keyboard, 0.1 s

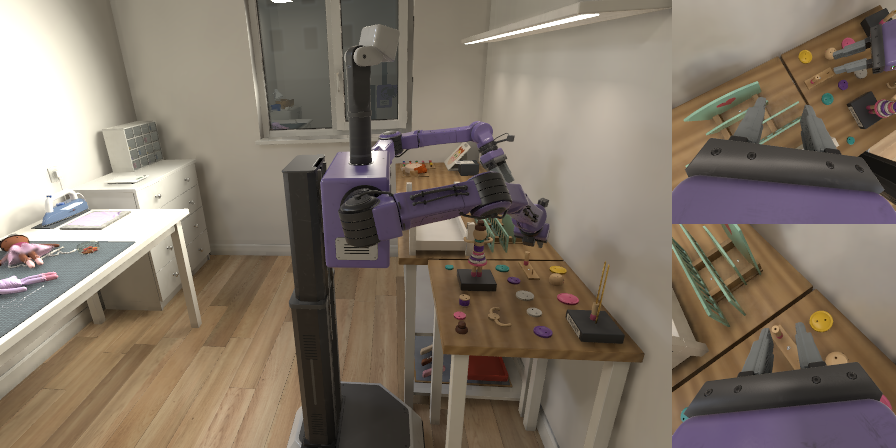R 631 584 1225, 43 68 60, 81 0 -58, 33. L 613 437 1454, 40 82 -42, -72 0 -69, 50. Base. Camera 1482, -2 37 93, 100 5 0

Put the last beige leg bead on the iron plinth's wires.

R> f2 w6
